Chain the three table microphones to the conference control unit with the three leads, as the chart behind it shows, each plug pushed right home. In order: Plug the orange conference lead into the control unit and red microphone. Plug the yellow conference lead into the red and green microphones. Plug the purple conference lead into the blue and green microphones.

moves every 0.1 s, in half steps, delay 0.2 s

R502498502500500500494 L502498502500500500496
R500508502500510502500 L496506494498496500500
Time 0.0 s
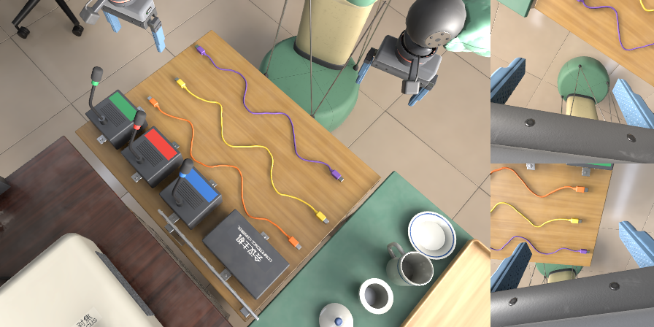C570 R442677394500600500411500545110e396639510 L580674358500600500411500545110e705636362

R498526502498524504488 L489518481498490500493
R496540502498534506500 L480532467496482500500
R494544502498538506495 L472540455494476498494
R494542500498538506500 L469546452494474498500
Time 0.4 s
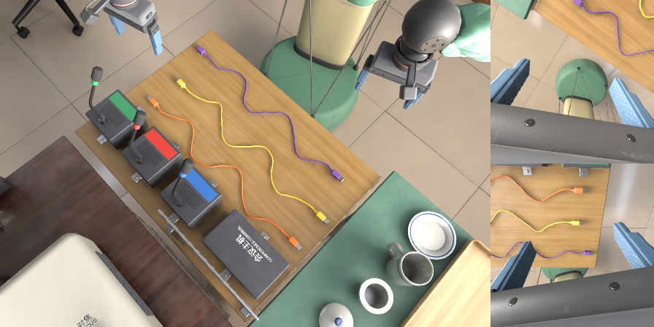C570 R441681394498600500416499555098e396640511 L579677356500600499409500541100e704637361

R494540502498538506494 L469548450494474500493e463510478
R498540502500538506500 L471546451492474500500
R498540504498538506494e501506486 L469546452492474498494
R496540502498536506500 L471546451494474498500
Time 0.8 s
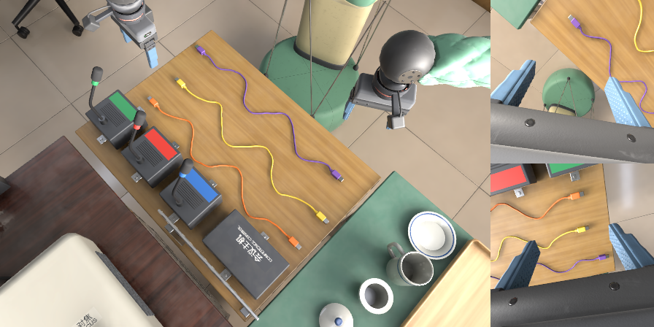C570 R440691393494600500435496576087e395642510 L572687345501600495403502522087e698639357

R494540502498536506494 L469546450494474500494
R496542502500536506500 L471548449492474500500
R496540502498538506494 L471548449492474500494
R496540502498538506500 L471546451492474500500
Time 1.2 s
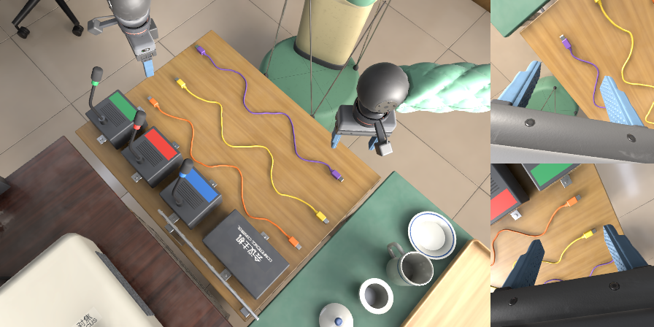C570 R439700394490599502458494591075e395644509 L565697334504600492400504503075e690641353

R496542504498538506494 L469548452494474500493e449514479
R496540504498536506500 L469546452494474498500
R498540504498536506494 L471544451492474498494
R498542502498538506500e505512472 L471546451492474500500
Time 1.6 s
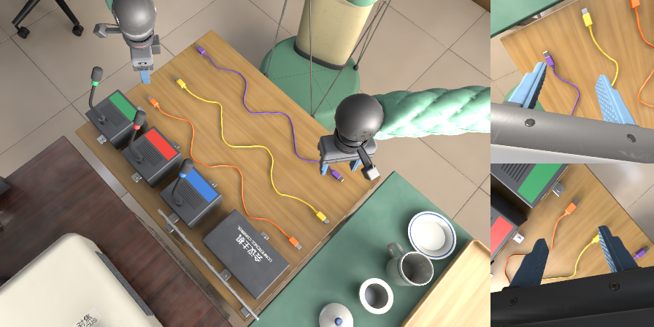C570 R438708394487599504482493598063e395647508 L559707324506599489401504486062e682644349

R498540502498538506495 L471548449492474500494
R496540502498536506500 L471546449494476500500
R496542502500536506494 L471548449494476498494
R498540502500538506500 L471544451492474500500
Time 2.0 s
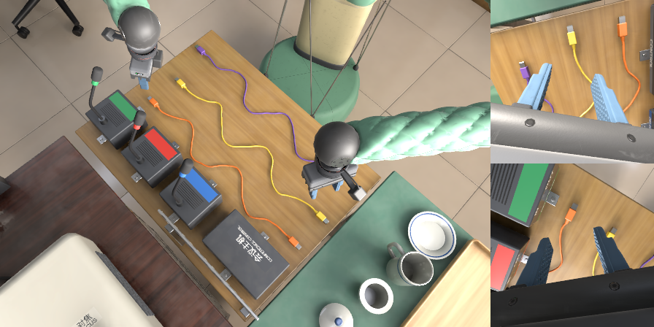C570 R437719394484598508513494599052e395649505 L552719312510598485406504465050e672647345

R498540504498538508494 L471546451492474500493
R498540504498536508500 L473546451494474500500
R498540504498536506494 L471546451494474498495
R498540502498538506500e505514476 L474544453492476498500
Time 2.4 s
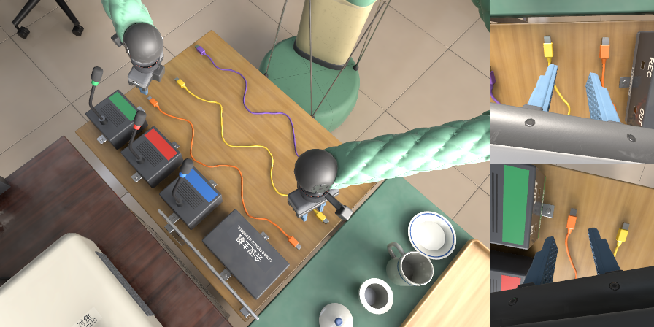C570 R436728395482597513539495592040e395653502 L546729301513598483415503448037e661652343

R498540502498538506496 L476540459492478500500e433522491
R498536502498534506500e505512478 L480534465494482500500e442520493
R500528502498528504500 L485518473496486500500
R500520504500520504500 L493514486498492500500
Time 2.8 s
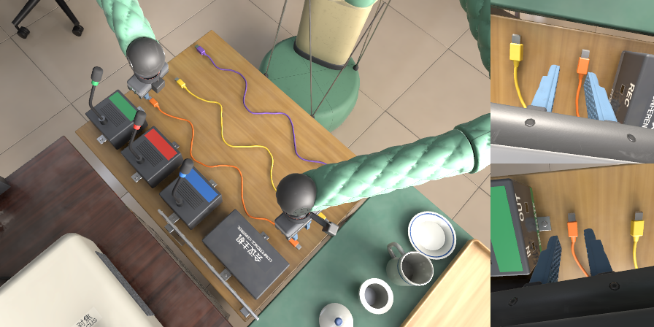C570 R435737395482597516561498580030e396656500 L540738293517597482424502435032e650657341

L498504494498496500497
hold
L502496502
hold
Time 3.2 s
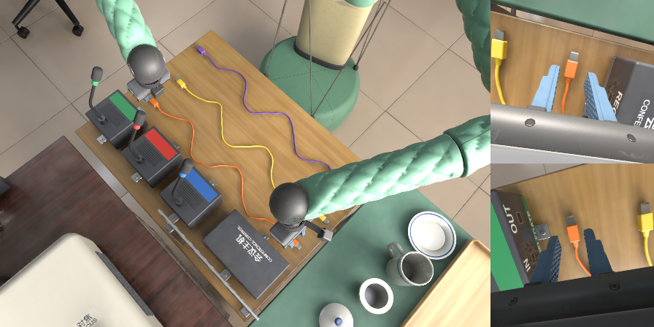C570 R434742395482596519572500570030e396657498 L538742289519597482429501430032e645659340

hold
R502498500
hold
R504496500
R504494502 L504494502
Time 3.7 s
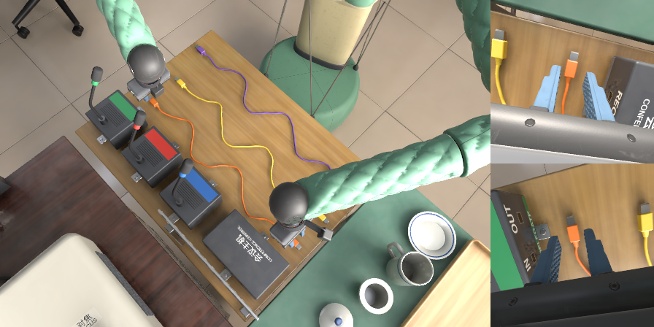C570 R434741395482596519572500570030e396657498 L538742289519596482429500430029e645659340

R504494502
hold
hold
R502500500 L502502500
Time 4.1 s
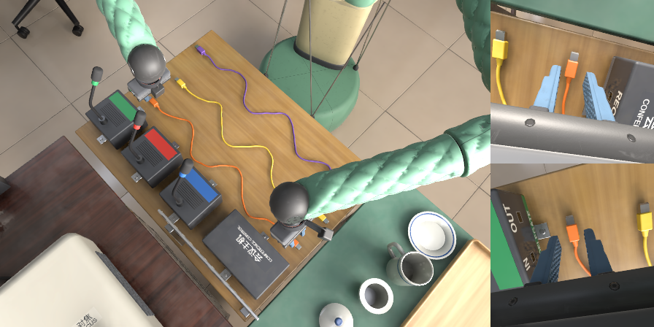C570 R435741395482596519572500570030e396657498 L538741289519596482429500430029e645658340

R502522500 L502524500500500502500
R500544500 L504546500
R500554500 L504556500
R502546500 L502546500500502500500
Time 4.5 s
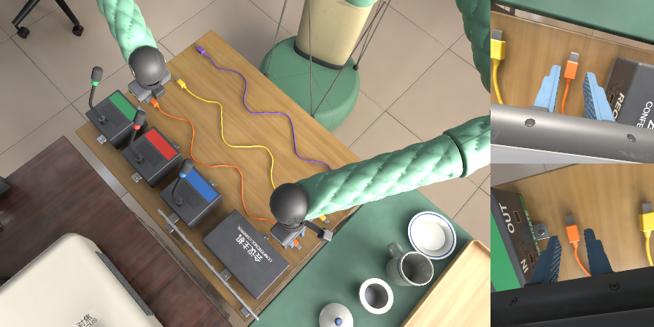C570 R435745395482596519572500570030e396658498 L538745289518597482429500430029e645659340

R502526502 L502526502
R502506502
L502496500500500502500
R502496500498500500470 L502496500500500502471
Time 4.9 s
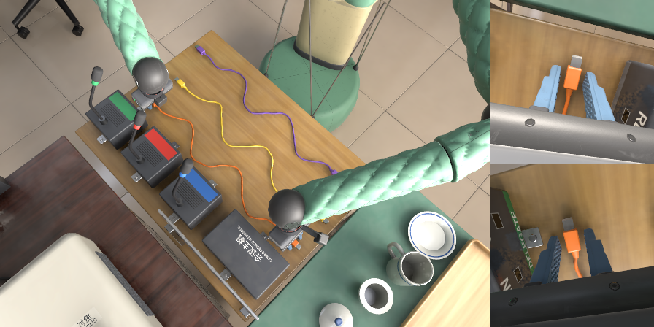C570 R434753395482596519572500570030e397663496 L538753288518597482428500430029e644665340

R502496500
hold
hold
hold
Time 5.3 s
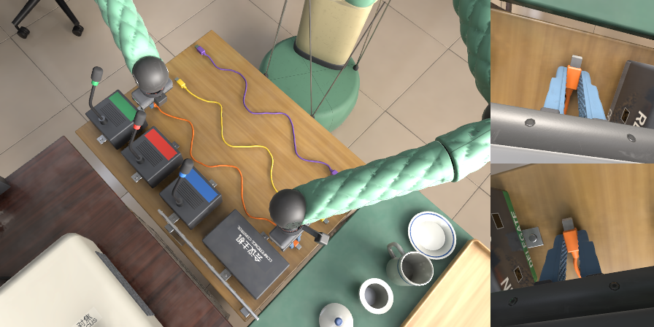C570 R434753395482597518572500570015e397663496 L538753288518597482428500430015e644665340

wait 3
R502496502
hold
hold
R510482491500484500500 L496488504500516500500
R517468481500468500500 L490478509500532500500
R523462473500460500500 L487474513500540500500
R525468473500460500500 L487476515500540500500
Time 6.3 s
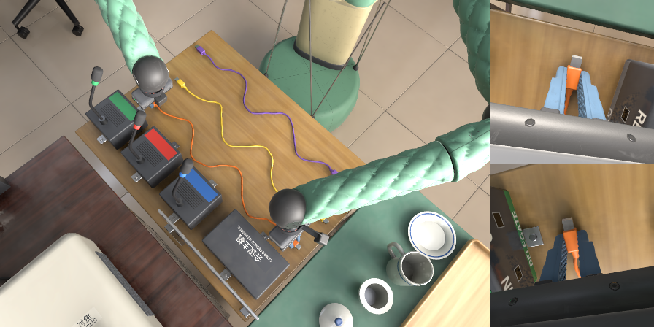C570 R435752394481597517569500573015e397662496 L538753289517597481426500433015e644664340

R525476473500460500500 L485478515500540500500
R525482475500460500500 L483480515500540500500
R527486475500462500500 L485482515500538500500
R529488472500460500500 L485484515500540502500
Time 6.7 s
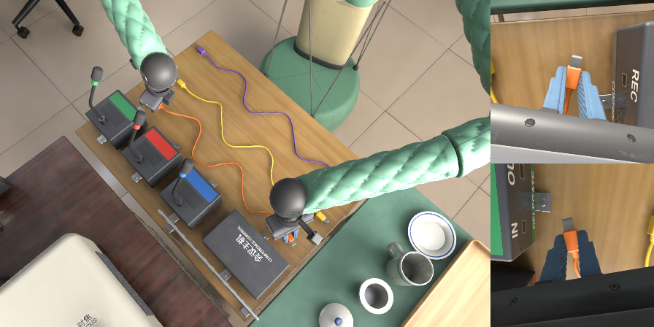C570 R439746388477597511544500590015e398659492 L534748291511597477409500458016e646662340

R531492470500460500500e514494459 L485486515500540502500
R531494470500460500500 L485488517500540500500
R531494470500460500500 L483490519500540500500
R531494470500462500500 L483494521500540500500
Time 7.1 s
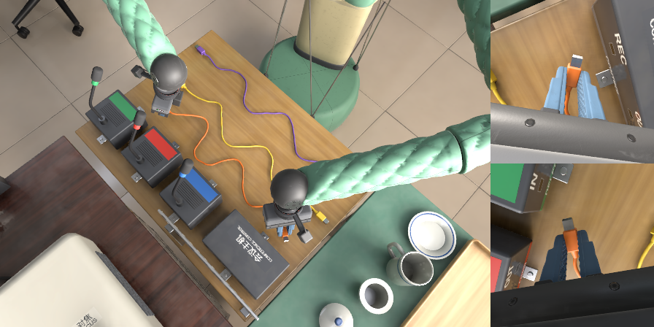C570 R445744382475597505517500599015e399658487 L531745294503597474401500486015e648660341

R531494470498462500500 L483492521500538500500
R533494470498460500500 L483492521500538500500
R533494470500460500500e507506478 L483494521502540500500e490504499
R531494470500460500500e514498465 L483496521502540500500e488504501
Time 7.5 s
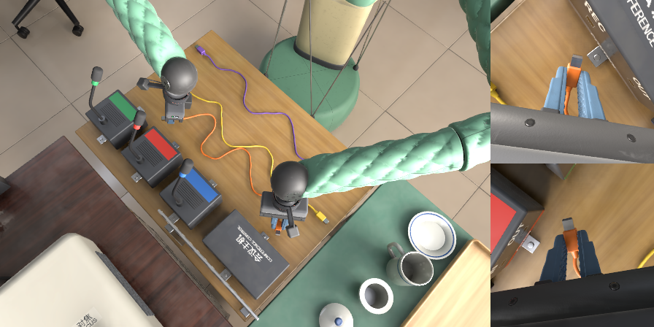C570 R451744376474597497488500599015e401657482 L527744298496597474401500515015e649659341

R531496470500460500500 L481496519500540502500
R531494470500460500500 L481496519500540502500
R528494468500462500500 L479496517500538500500
R524500467498462500500 L475502515500538500500
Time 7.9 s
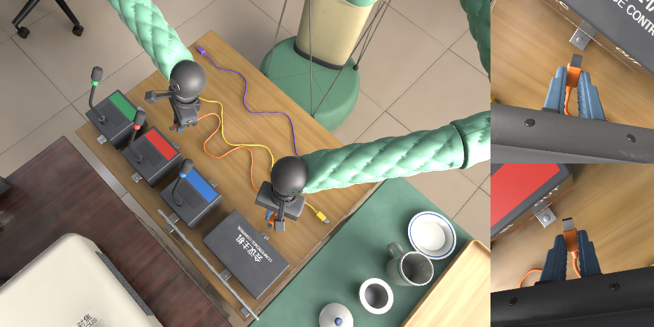C570 R457743370476597491462500593015e403656477 L523743301490597477408500540015e649659341

R518506467498466500500 L475506511500534500500
R510506467500472500500 L478506507500528500500
R507502480500484500500 L488500505500516500500
hold
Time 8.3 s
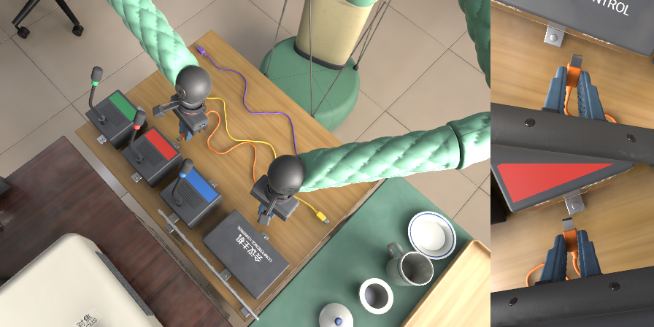C570 R462744362480597483436500577015e405656472 L517744305483597481425500566015e648660341

hold
L502496502
R500498502
hold
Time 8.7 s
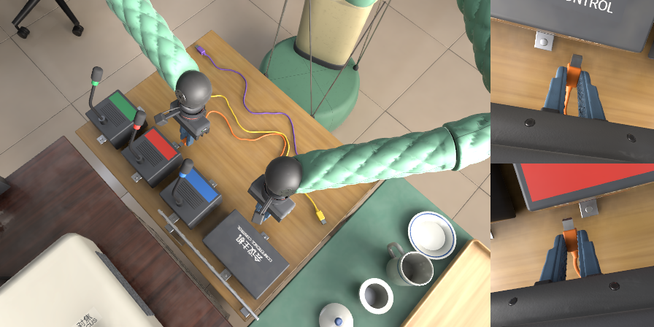C570 R463744359481597482431500572015e406656471 L516745305482597482430500571015e647661340

R500500502
R500500502 L500498502
hold
hold
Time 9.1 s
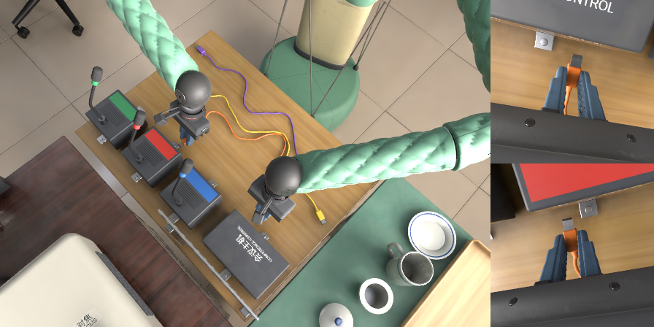C570 R463745359481597482431500572015e406656471 L516745305482597482430500571015e647661340

hold
L500496500509502489500
L500494500519502481500
L496492500521502479500
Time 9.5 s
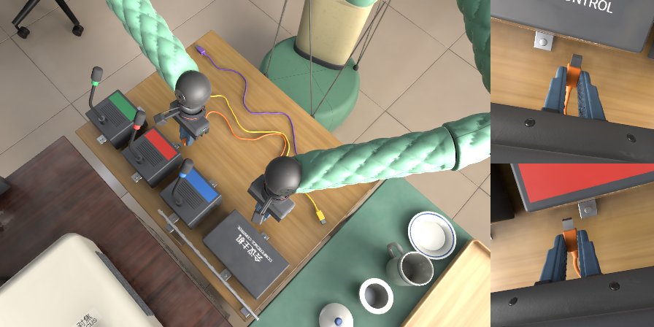C570 R463745359481597482431500572015e406657471 L516745305483597483430500571015e647661340

L498492500517500483500
L500494502509500489500
hold
L502496502
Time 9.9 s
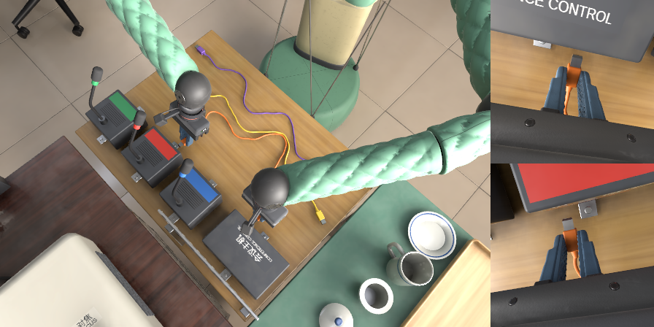C570 R462745359481597482431500572015e406657471 L515744305495600496431500572015e638660340

hold
hold
hold
R500496500 L500498500
R498496496 L498498496
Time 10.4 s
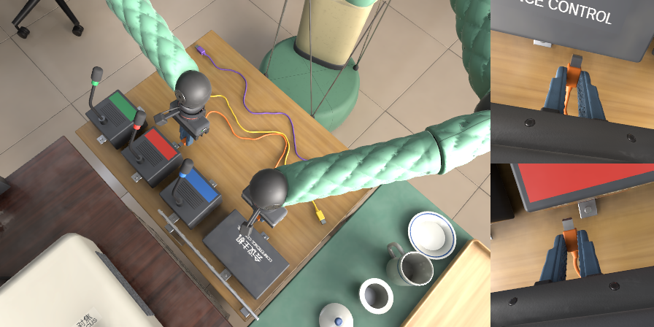C570 R463745359481597482431500572015e406657471 L515744305497600497431500572015e636660340

R496496492 L496498494
R496498492 L494498494
R494498492 L494498494
R494496492 L494496492
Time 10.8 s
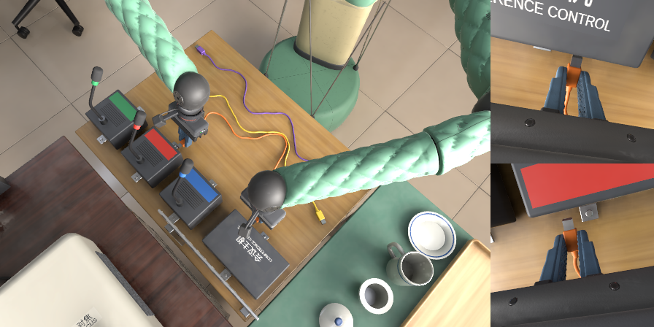C570 R462745358481597482431500572015e406657471 L514744304497600497431500572015e635660340

R494496494 L494496492
R494496494 L494496494
R492496492 L494498494
R492496492 L492498492
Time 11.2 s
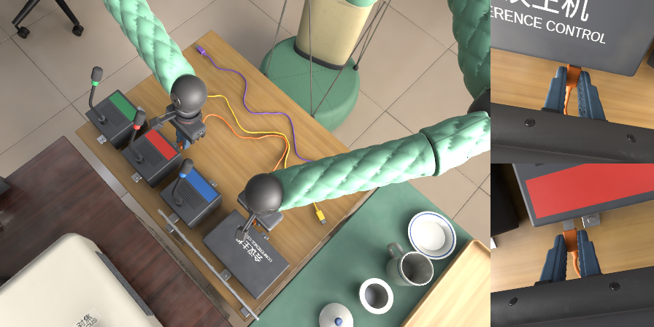C570 R460745356481597482431500572015e406657470 L512744302497600497431500572015e633661340

R491498490 L491498490
R491498490 L491498490
R489498489 L489498489
R487498487 L487498487
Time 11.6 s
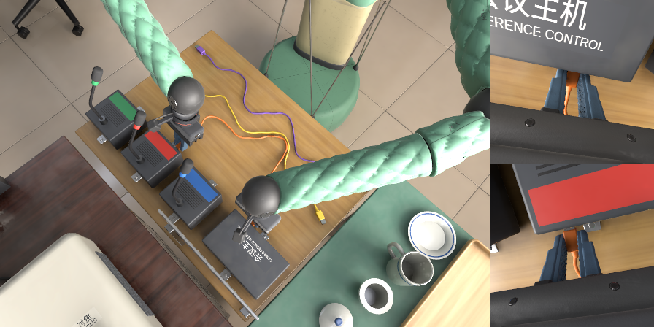C570 R459745355482597483431500572015e407657470 L511744301497600498431500572015e631661340

R487498489 L491498490
hold
hold
R498498498 L498500496
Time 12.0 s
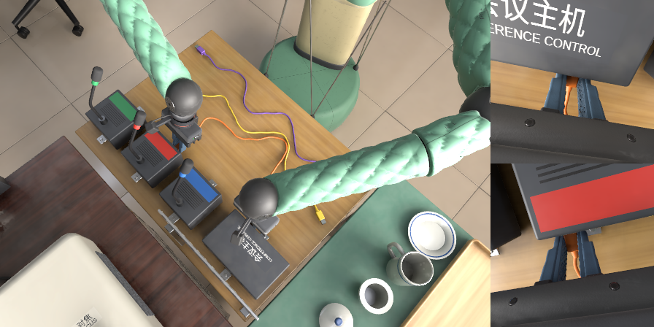C570 R458745354482597483431500572015e407657469 L511744300498600499431500572015e629662340

R504498502 L502500502e500500500
R504498504e505498490 L504500504
Re505496490
hold
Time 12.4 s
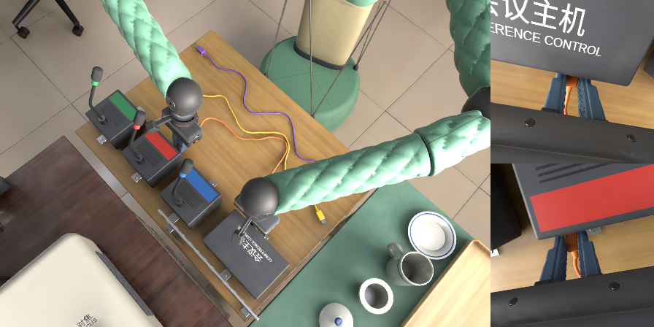C570 R458745354481597483431500572015e407657469 L511744300497600498431500572015e630661340

hold
hold
R502496504500500500515 L502498502500500500515
hold
hold
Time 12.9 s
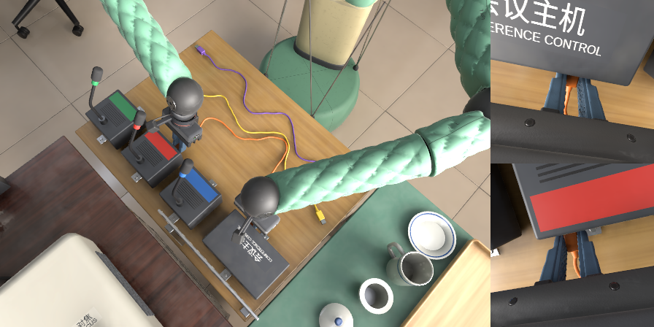C570 R458745354481597482431500572015e407656469 L511744300497600497431500572015e631660340

hold
R502492502 L504492504
R507468510500506500500 L508472508498494500500
R511444521500514500500 L516450509498488500500
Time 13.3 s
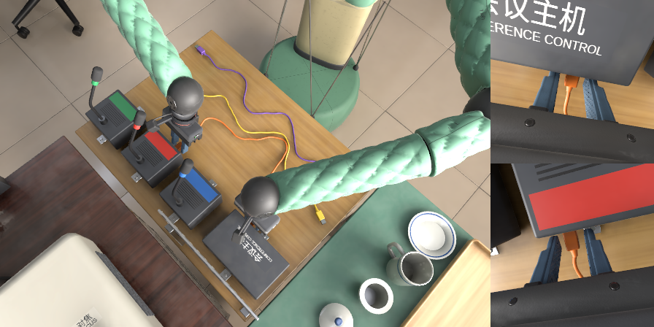C570 R458745355481597482431500572030e407656470 L511744300497600497431500572030e631660340

R510444534500526500500 L527448511496480502500
R504466544500532500500 L537464510494472502500
R499486550502536500500 L542482506494468500500
R495496554502538500500 L544494504494466500500
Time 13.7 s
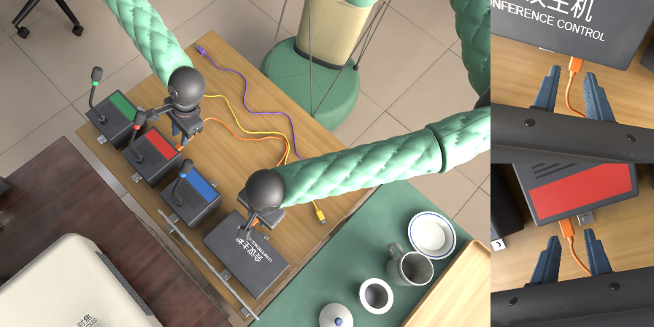C570 R459737358480597484438500579030e406652472 L514737302497600495425501566030e636656340

R495502556500540500500 L546500504494466500500
R495500556500538500500 L548502506494466502500
R495500558502538500500 L548500506494468502500
R497500558502538500500 L548500506494468500500
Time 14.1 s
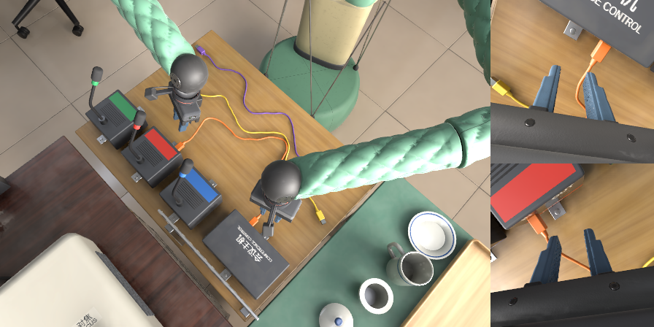C570 R458736369476597490462500592030e403652478 L522735303498599490411503546030e644653341

R497502556500538500500 L546502506494466500500
R495502556500538500500e493506518 L546506506494466500500e522500503
R495504556500538500500 L546506506494468500500
R497504558500538500500 L548504506494468500500
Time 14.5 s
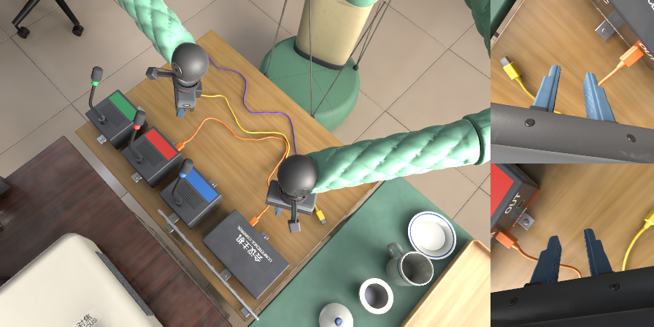C570 R457736381475597497489500599030e401653484 L532736304500599485403503523030e653653341

R497506556502536500500 L546504506494468502500
R497506556502538500500 L546506506494466502500
R497508556500538500500 L546508506494466500500
R497508556500538500500 L548510506494466500500
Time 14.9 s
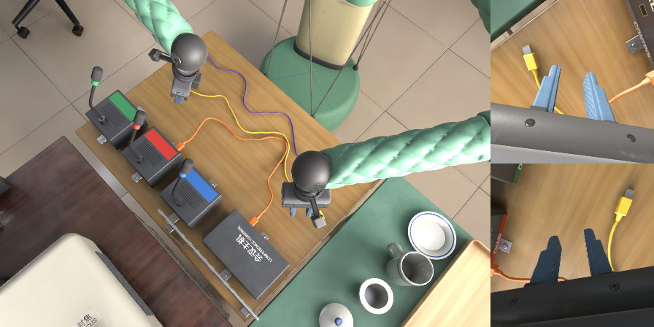C570 R456738393475597504516500599030e398654491 L542738305503598481400503499030e661652343

R497510556502538500500e491510526 L546510506494468500500
R499510554502538500500e495508520 L546510506494468500500
R498508548500534500500 L540508506494472502500
R498506538500526500500 L532508504496478502500
